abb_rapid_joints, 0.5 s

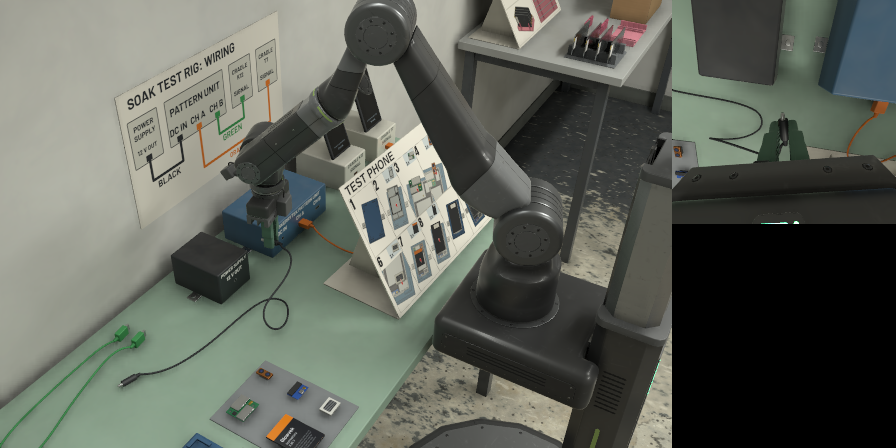R joints -19 45 88 0 47 7, 552 106 115, 0 1 -100, 21 -98 -1, 11. Torso joints 505. Base. Camera -215 1075 1074, 43 -68 -60, -85 -53 -1
MoveAbsJ [-19.4,45.4,88.0,0.5,46.6,6.7], vmax, fine, tool0;
g_MoveTo 10.9;
Set_torso [504.7];
Set_base [0.0,0.0,0.0];

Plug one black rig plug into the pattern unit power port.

MoveAbsJ [-8.9,50.4,90.5,-0.4,39.3,9.6], vmax, fine, tool0;
g_MoveTo 0.0;
Set_base [-0.2,0.0,0.0];
